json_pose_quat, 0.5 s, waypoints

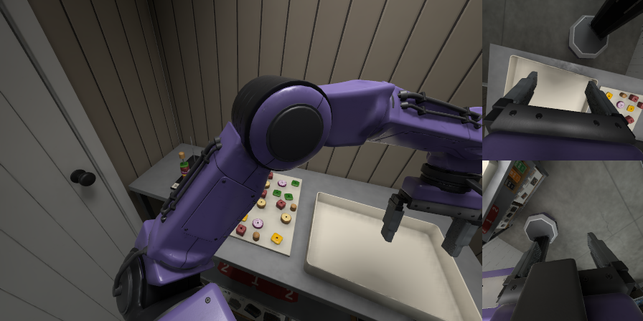R 374 -404 356, 0 0 -100, 0 -100 0, 94. L 506 34 276, -22 -21 -95, -60 80 -4, 94. Base. Head 55 36. Camera 101 71 620, 46 66 -59, 82 -58 0
{"right": {"position": [0.374, -0.404, 0.356], "rotation": [0.001, -1.000, 0.000, 0.000], "gripper": 0.094}, "left": {"position": [0.506, 0.034, 0.276], "rotation": [0.137, 0.310, -0.938, 0.067], "gripper": 0.094}, "base": [0.000, 0.000, 0.000], "head": [0.957, 0.632]}

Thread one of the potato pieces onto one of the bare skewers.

{"right": {"position": [0.374, -0.403, 0.356]}, "left": {"position": [0.531, 0.236, 0.148], "rotation": [0.149, 0.824, -0.521, 0.166]}, "head": [0.955, 0.631]}
